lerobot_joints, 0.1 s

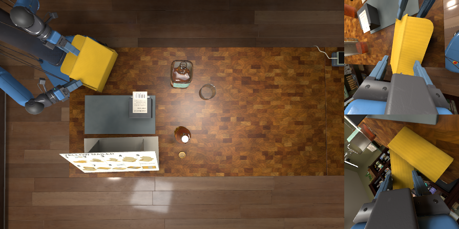R joints 12 -4 101 66 -80 47, 497 -99 120, 40 83 -38, -65 -3 -76, 56. L joints -35 1 132 -14 -103 -61, 445 26 204, 52 -8 -85, -85 -4 -52, 71. Torso joints 802. Base. Camera 1003 -56 1175, 0 2 -100, 90 44 1
{"right_j1.pos": 12.0, "right_j2.pos": -3.6, "right_j3.pos": 100.8, "right_j4.pos": 65.9, "right_j5.pos": -80.1, "right_j6.pos": 46.9, "right_grip.pos": 60, "left_j1.pos": -34.7, "left_j2.pos": 1.0, "left_j3.pos": 131.9, "left_j4.pos": -13.7, "left_j5.pos": -103.3, "left_j6.pos": -60.9, "left_grip.pos": 75, "t1.pos": 801.9, "forward.pos": 0.0, "left.pos": 0.0, "turn_left.pos": 0.0}

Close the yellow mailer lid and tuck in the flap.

{"right_j1.pos": 13.3, "right_j2.pos": -3.2, "right_j3.pos": 100.7, "right_j4.pos": 66.1, "right_j5.pos": -81.4, "right_j6.pos": 46.5, "right_grip.pos": 60, "left_j1.pos": -34.3, "left_j2.pos": -0.2, "left_j3.pos": 130.3, "left_j4.pos": -13.4, "left_j5.pos": -100.5, "left_j6.pos": -60.4, "left_grip.pos": 75, "t1.pos": 801.9, "forward.pos": -0.1, "left.pos": 0.1, "turn_left.pos": 0.0}
